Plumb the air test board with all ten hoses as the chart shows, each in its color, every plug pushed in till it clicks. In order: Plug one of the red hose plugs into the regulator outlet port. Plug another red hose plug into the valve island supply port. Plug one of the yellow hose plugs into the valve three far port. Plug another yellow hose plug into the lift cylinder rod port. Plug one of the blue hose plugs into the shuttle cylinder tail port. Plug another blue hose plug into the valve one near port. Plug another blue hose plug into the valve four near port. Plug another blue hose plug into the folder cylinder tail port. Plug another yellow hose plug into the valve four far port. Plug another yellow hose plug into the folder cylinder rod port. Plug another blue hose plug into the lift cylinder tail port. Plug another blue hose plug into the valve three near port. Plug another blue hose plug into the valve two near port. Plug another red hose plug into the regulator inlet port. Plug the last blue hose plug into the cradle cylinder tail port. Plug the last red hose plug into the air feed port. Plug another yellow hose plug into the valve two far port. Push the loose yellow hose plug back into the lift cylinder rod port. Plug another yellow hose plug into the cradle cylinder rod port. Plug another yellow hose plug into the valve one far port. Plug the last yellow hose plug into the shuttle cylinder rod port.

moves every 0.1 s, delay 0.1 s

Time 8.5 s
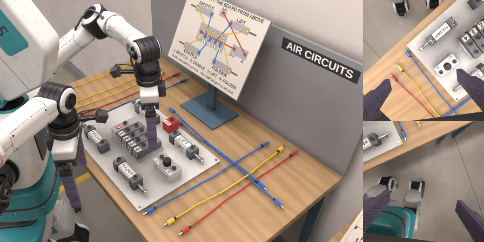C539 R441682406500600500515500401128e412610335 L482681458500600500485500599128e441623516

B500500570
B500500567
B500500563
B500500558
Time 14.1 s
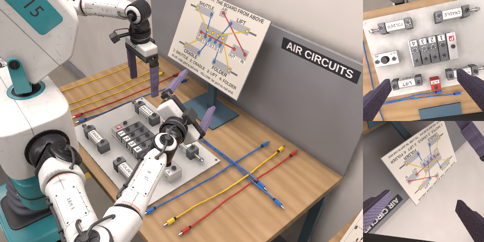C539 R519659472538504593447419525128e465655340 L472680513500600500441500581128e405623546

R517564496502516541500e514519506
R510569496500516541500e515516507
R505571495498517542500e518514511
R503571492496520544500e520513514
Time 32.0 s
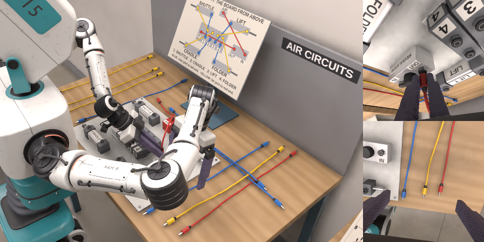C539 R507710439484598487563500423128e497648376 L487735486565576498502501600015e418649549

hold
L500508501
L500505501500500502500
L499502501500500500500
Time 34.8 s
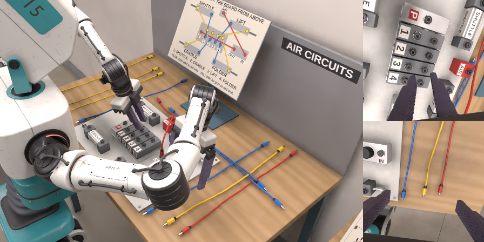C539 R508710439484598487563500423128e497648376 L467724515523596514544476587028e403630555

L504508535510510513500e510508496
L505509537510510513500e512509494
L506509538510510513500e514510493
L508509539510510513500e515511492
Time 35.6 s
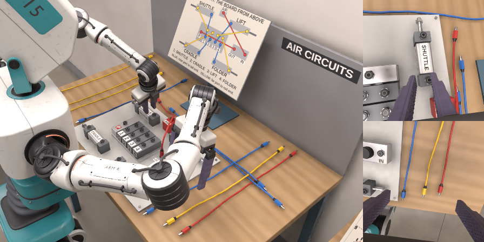C539 R508710439484598487563500423128e497648376 L472732548493591541577479561028e413640551

L508507544510510513500
L508506546511510513534e512526495
L507504547511511512500e509529500
L505503547510511512500e506525500
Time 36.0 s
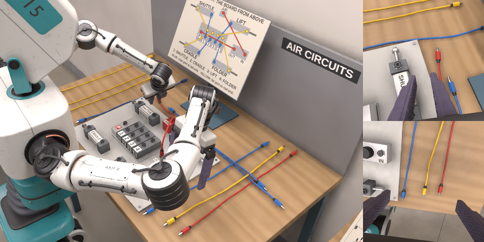C539 R508711439484598487563500423128e497648376 L476735568483582555588488546028e419649548

L504502548510510512500e505525499
L504505546510510511500e504528500
L503516532508507508500e503530498
L502524515504504504500
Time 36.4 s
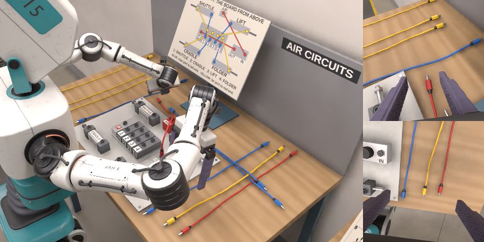C539 R508710439484598487563500423128e497648376 L477737588478570568595499532062e422661547

L502517505
L501506502
hold
hold
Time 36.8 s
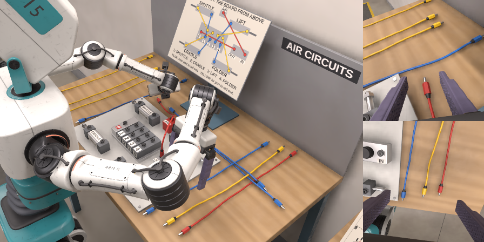C539 R508710439484598487563500423128e497648376 L478743591478568570596500530062e423669546

L502508500501503500467
L504516500501506500500
L503517501501505499500e498512504
L501515501e497513503
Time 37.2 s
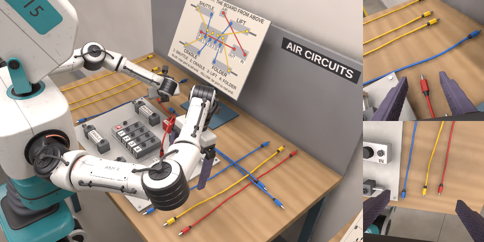C539 R508710439484598487563500423128e497648376 L479747591482567572597500524062e423670546

L500513500
L500511499
L501507499
hold
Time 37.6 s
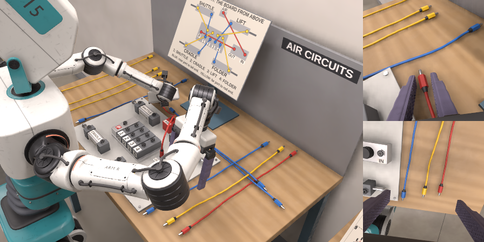C539 R508710439484598487563500423128e497648376 L479752591483567573597499524029e422675547

hold
L501501500500500500471
hold
hold
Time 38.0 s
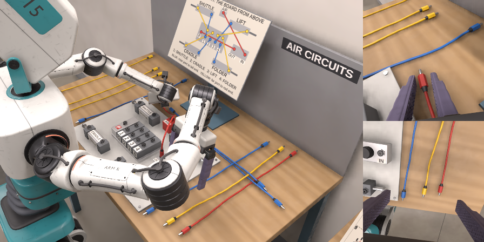C539 R508710439484598487563500423128e497648376 L479752591482566573597500524029e423676546

hold
hold
hold
hold
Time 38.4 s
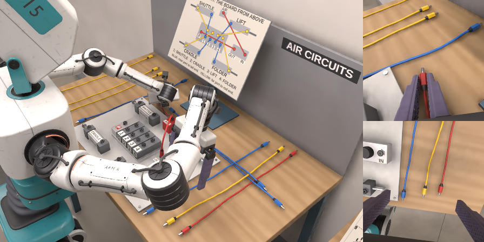C539 R508710439484598487563500423128e497648376 L479752591482566573597500524015e423676546

hold
hold
L500499500499501500500
L498487497497501499500
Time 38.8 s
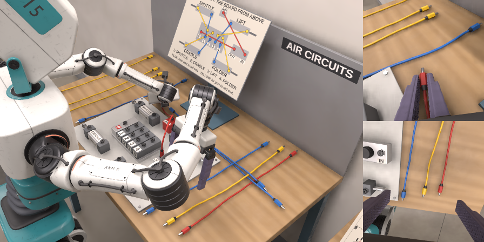C539 R508710439484598487563500423128e497648376 L479752591483566573597500524015e423676546

L496474493494500499500
L492471486489500498500
L488475479484500497500
L486478477482500497500
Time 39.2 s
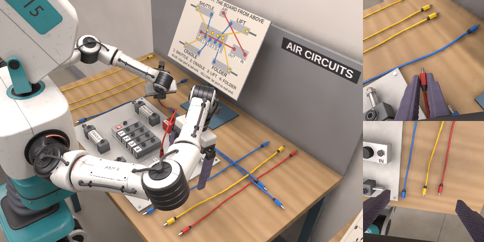C539 R508710439484598487563500423128e497648376 L476742586486575564598499522015e418667553

L487481476481500497500
L488483476481500497500e476484519
L488485477481501497500e477486517
L489487477481501497500e475493517
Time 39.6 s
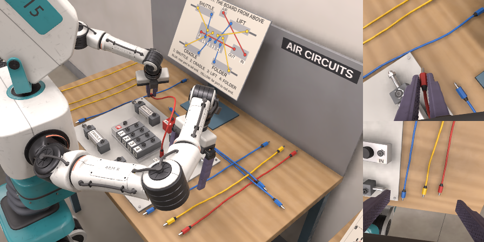C539 R508711439484598487563500423128e497648376 L471734576491591541598500521015e407658564

L489489478481500497500e476499516
L489491479482500497500e478501514
L489491479482501497500e478502513
L489492479481501497500e479504512
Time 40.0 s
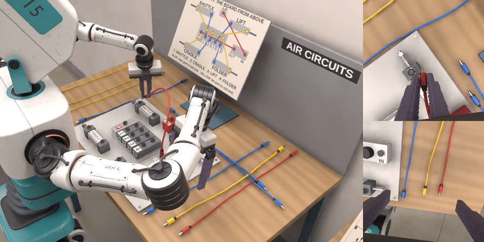C539 R508711439484598487563500423128e497648376 L466729566496599515598501520015e396656571

L489493479481501496500
L489493479482501496500
L488494479482500497500
L488494480481500497500
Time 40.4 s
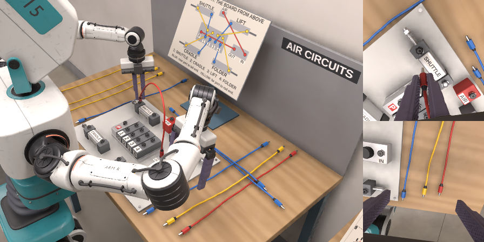C539 R508710439484598487563500423128e497648376 L461726557502599487598501518015e386658576

L487493480481501497500
L486493480481501496500
L485493479481501496500
L484492479482501497500
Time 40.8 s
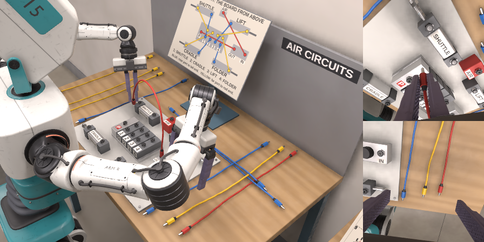C539 R508710439484598487563500423128e497648376 L455723548507591460599500517015e377664580

L484492480482501497500e478509505
L485497479483501497500
L487505479486501497500
L493516483492500498500
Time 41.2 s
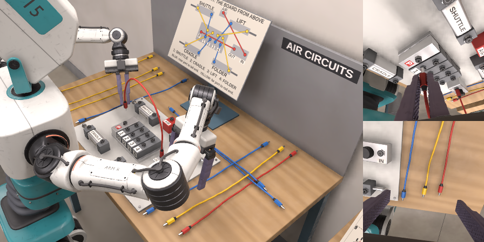C539 R508710439484598487563500423128e497648376 L448721539510578438599500516015e367669582

L499522488497500500500
L501515494
L501505498
hold
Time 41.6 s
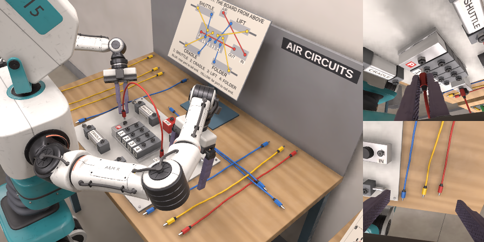C539 R508711439484598487563500423128e497648376 L447727534511574434599500516015e365674582

hold
hold
L501504501
L501508502499500500500
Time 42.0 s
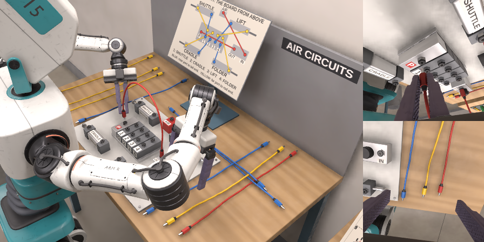C539 R508710439484598487563500423128e497648376 L447728534511574434599500516015e365674582

L501508501
L501506500
L500507500
L500508500
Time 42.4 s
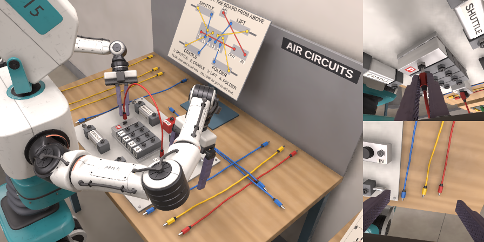C539 R508710439484598487563500423128e497648376 L448731535511574433599500516015e366675581

L500507500
L501504501
hold
hold
L501508501
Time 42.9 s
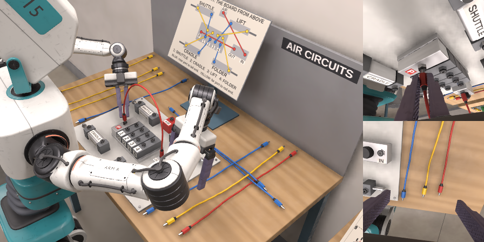C539 R508710439484598487563500423128e497648376 L447732534510573433599500515015e366676581

L501514501503500500500
L501515501
L501517500504499500500
hold
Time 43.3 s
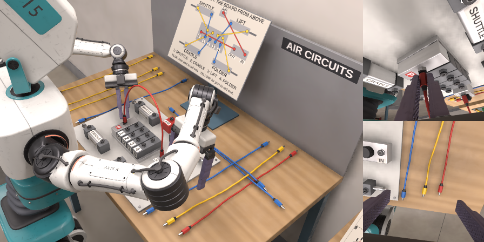C539 R508710439484598487563500423128e497648376 L447735534510574434599500515015e366677581

hold
L501508502
L501505502501500501500e502498500
L501501502500499500500e501498500
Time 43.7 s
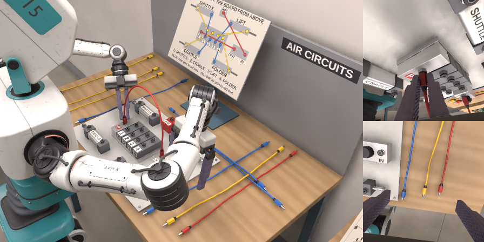C539 R508711439484598487563500423128e497648376 L447735534511574434599499515015e366677581

L501499502500499500500e500499500
L501498502e501499500
Le500499500
hold
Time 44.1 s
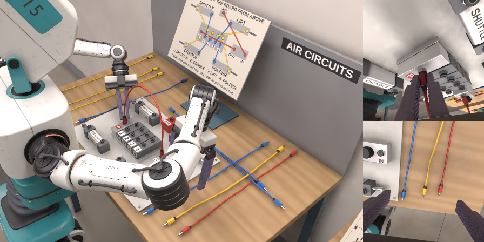C539 R508710439484598487563500423128e497648376 L448735534510574433599500515015e366677581

hold
L501498502500500499510
L501498502500500499509
hold
hold
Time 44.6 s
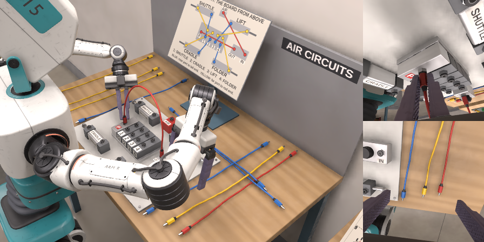C539 R508710439484598487563500423128e497648376 L447735534511574433599500515015e366677581

hold
hold
L500498501
L498488508
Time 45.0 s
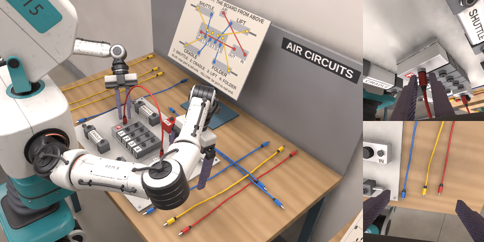C539 R508710439484598487563500423128e497648376 L448734535511574433599499516024e366677581

L496477516500499501504
L490475519501496505500
L483479519503492509500e487484502
L478487516505490512500e485484502
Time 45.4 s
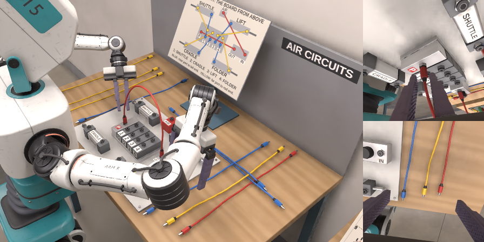C539 R508710439484598487563500423128e497648376 L446727541511575434598502518024e363674582

L477495514505489513500e486489501
L477500512505489514500e487492501
L478500512505489514500
L478501511505489514500
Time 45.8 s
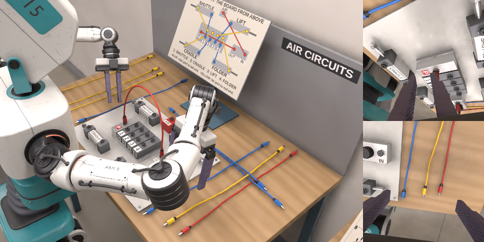C539 R508710439484598487563500423128e497648376 L436723547506581442592518535028e356668582

L480502510505488514500
L481502509505488514500
L481503508505489514500
L482503507505489513500
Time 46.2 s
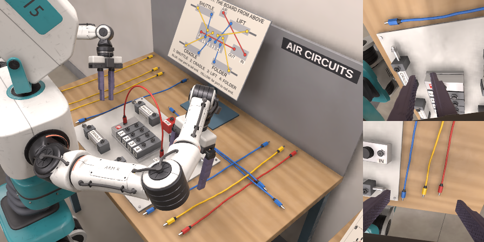C539 R508710439484598487563500423128e497648376 L427724552499586449578533553028e352666582

L482503507505489513500
L482504506505489514500
L483504505505489514500
L484504504505489514500
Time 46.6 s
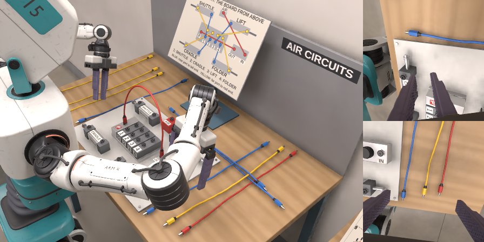C539 R508710439484598487563500423128e497648376 L419725555489588454560542568028e351665582

L484504504505488514500
L484505504505488513500
L484505504505489513500e502496500
L483505503505489514500e502496500
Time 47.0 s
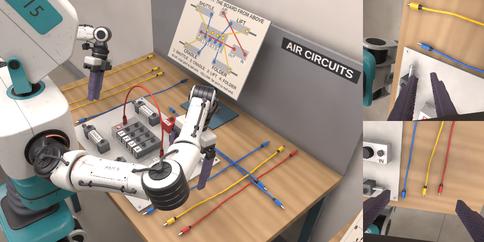C539 R508710439484598487563500423128e497648376 L412727557479589458537546581028e351664582

L484505503505489514500e502498500
L483505503505489514500
L483504502505488513500
L482505502505488513500
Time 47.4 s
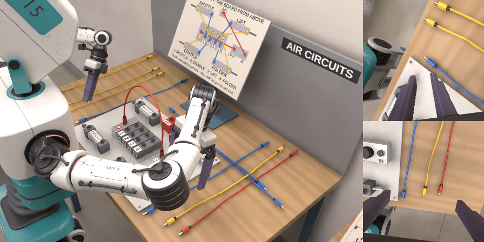C539 R508711439484598487563500423128e497648376 L404729558468586461512545588028e351663582

L482505502505489514500
L481505503505489514500
L481504503505488514500
L479504503505488514500
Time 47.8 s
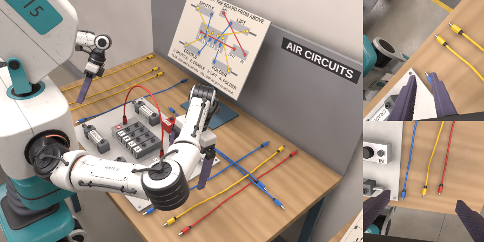C539 R508710439484598487563500423128e497648376 L396732559457581461487538592028e351664582

L478504503505489513500
L477504503505489513500
L476503503505489514534
L475503504505489514500
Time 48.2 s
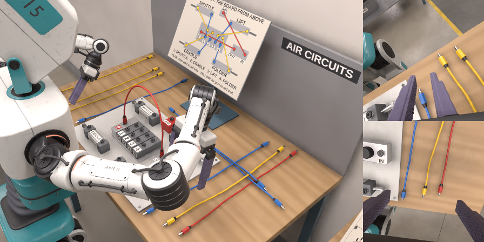C539 R508710439484598487563500423128e497648376 L386733560449575458464526590028e348665582

L474503505505489513500
L473503505506488513500
L474506504505489513500e492501498
L482517503503492510500e499502500
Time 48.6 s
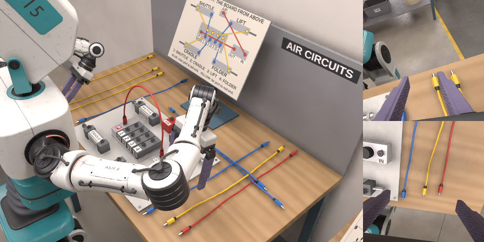C539 R508710439484598487563500423128e497648376 L375735562442567454444509583062e343667581

L491525502502496505500
L496517501501499502500
L499506500
hold
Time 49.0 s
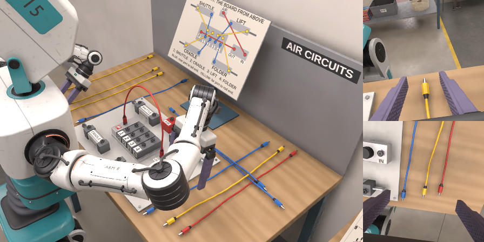C539 R508711439484598487563500423128e497648376 L369742563439563451438500578062e344668581

hold
L500508500500500500461
L500516499
L500517499
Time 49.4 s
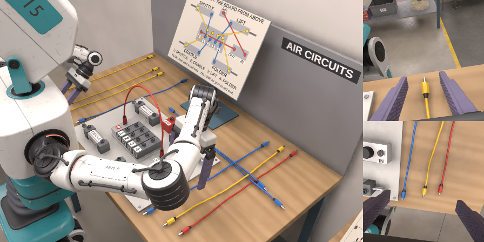C539 R508710439484598487563500423128e497648376 L370744563439563451438500578062e345669581

L500514500
L500513500501500499500
L500511500
L500507500
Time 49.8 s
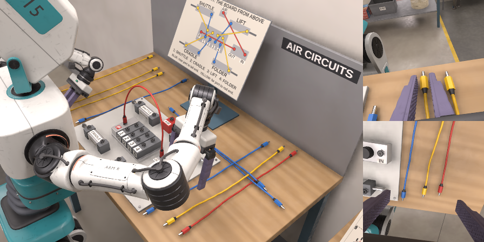C539 R508710439484598487563500423128e497648376 L369751563439563451438500578023e347671581

hold
hold
L500500500500500500477
hold
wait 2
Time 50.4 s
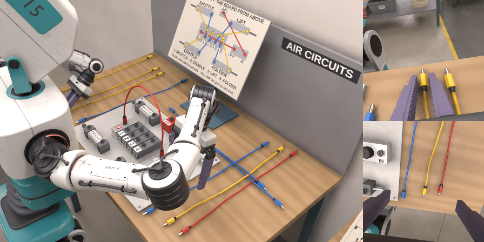C539 R508710439484598487563500423128e497648376 L369752563439563452438500578023e347672582

hold
hold
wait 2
L505487499500502497500
L510475498499504494500
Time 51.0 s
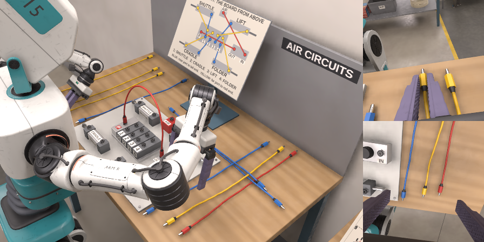C539 R508710439484598487563500423128e497648376 L369752563439563452438500578015e347672582

L517476497498507491500
L524483496497510488500
L529486495497512486500
L531487495497511485500
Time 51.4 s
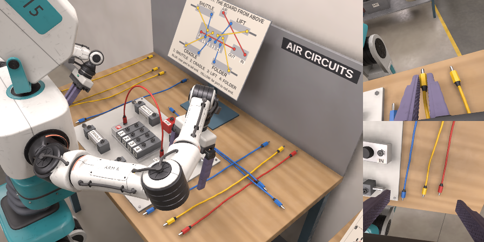C539 R508710439484598487563500423128e497648376 L377743562444570456447510584015e345668581

L533488495497511485500e511491501
L537488495497511485500
L540487494497511485500
L543487494497511485500
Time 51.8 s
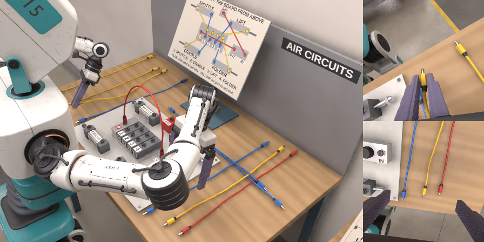C539 R508710439484598487563500423128e497648376 L392737559454580462467524591015e350665582

L544487494497511485500
L546488494497511485500
L547488493497511485500
L548488492497511485500e524493498
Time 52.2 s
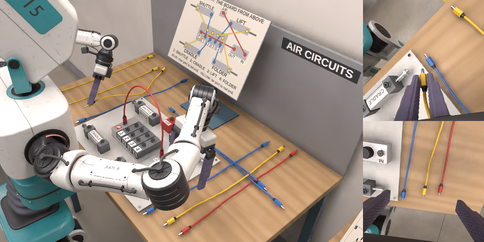C539 R508710439484598487563500423128e497648376 L411732557466587465490533594015e359663582

L547488492497511485500e525492497
L547489491497511485500
L546489490497511484500
L545490490497511484500
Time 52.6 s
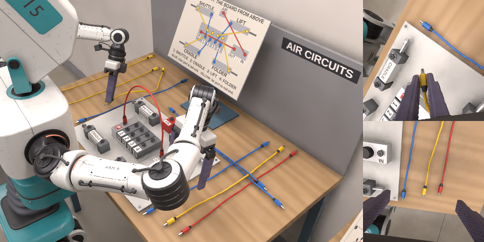C539 R508710439484598487563500423128e497648376 L432726553480592466514537592015e371660581

L543490489497511485500
L542491487497511485500
L539492486497511484500
L535492486498511484500e512499496
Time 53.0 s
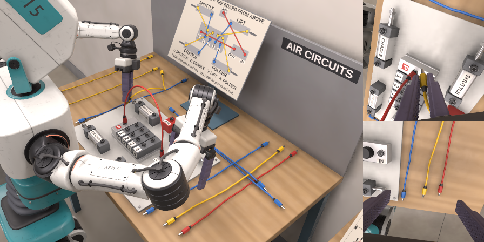C539 R508710439484598487563500423128e497648376 L451722547495593463538536585015e380661579

L531493485498511485500
L528494483497510485500
L523495481496511485500
L518496480497511485500
